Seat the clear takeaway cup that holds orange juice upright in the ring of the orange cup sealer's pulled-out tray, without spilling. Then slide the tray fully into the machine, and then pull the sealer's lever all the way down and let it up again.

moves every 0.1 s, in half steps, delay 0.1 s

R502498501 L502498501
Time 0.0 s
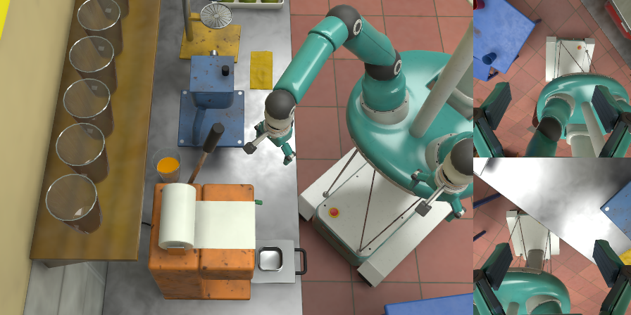C564 R527839419500600500433500574096e568777478 L613796364500600500433500574096e672767394

R497500501499502502500
R490504502497504505500
R478514505495508511500
R463524507494512517500
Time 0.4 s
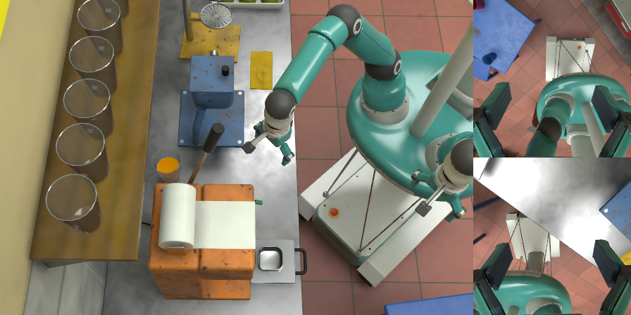C564 R525840419497600499434499575096e568777478 L613796364500600500433500574096e672767394

R454532509491516522500
R447538508490518526500
R445540509489520528500
R445538509489520528500
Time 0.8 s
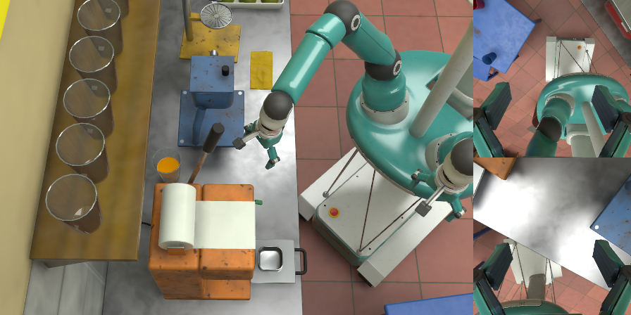C564 R515848420480598494445494583096e568776481 L613796364500600500433500574096e672767394

R442538510491520529500
R442540510490520531500
R444540511490520531500
R444538511489520528500
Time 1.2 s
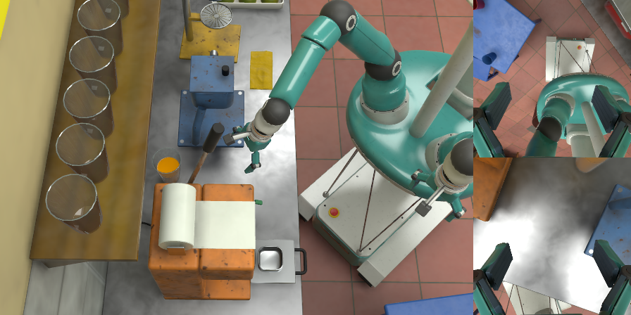C564 R502857422459591491459491591096e566778482 L613796364500600500433500574096e672767394

R444538511489520528500
R443538508488520530500
R445540509490520531500
R444540511491520529500
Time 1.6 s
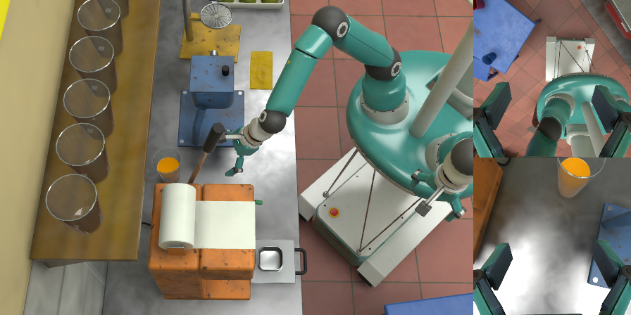C564 R490866424440580492475492597096e561781480 L613796364500600500433500574096e672767394

R442538510491520529500
R442538510488520530500
R446536510489518528500
R451532510490518526500
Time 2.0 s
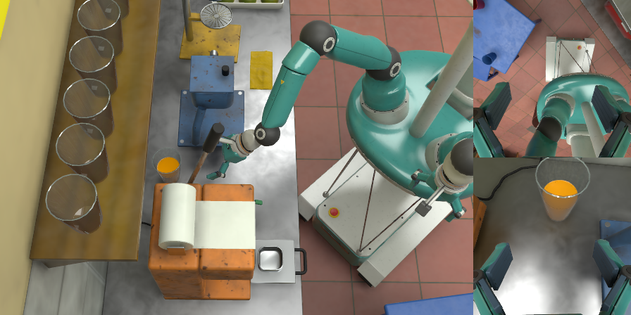C564 R478875426425566496491496599096e554789475 L613796364500600500433500574096e672767394

R461522508492514521500
R473514505495510515500
R488504503
R497500501
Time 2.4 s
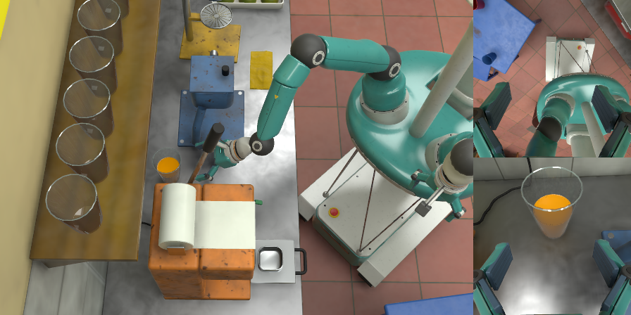C564 R471880427417555500500500600096e549798471 L613796364500600500433500574096e672767394

hold
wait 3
R501494503
hold
hold
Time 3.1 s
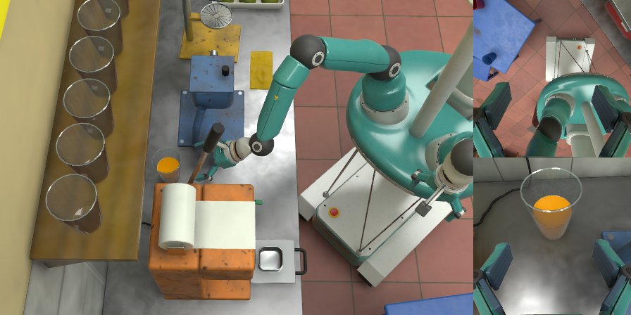C564 R471880428416555500500500600096e548798471 L613796364500600500433500574096e672767394

hold
R493500501
R482502500
R462508501499500502500
R445512503
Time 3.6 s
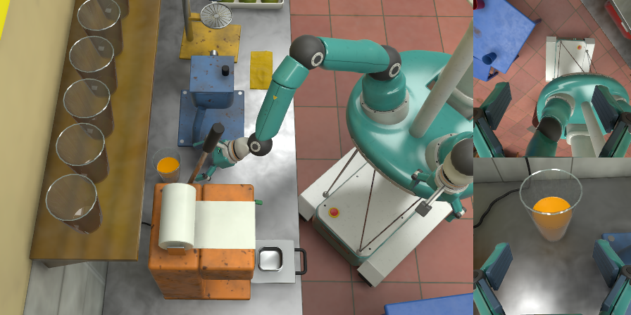C564 R469880428416555500500500600096e548799471 L613796364500600500433500574096e672767394

R439516502
R437516501
R439516502
R444514502
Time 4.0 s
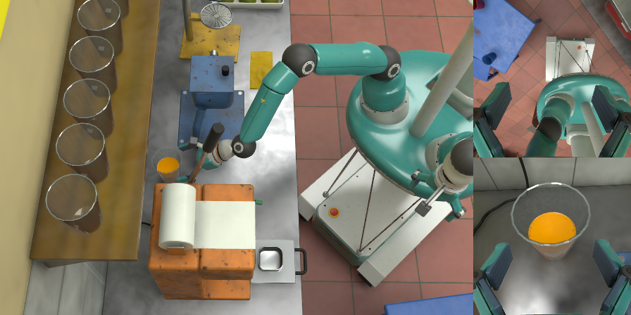C564 R456884428416555500500500600096e543807470 L613796364500600500433500574096e672767394

R460508501
R475504501
hold
R497498501
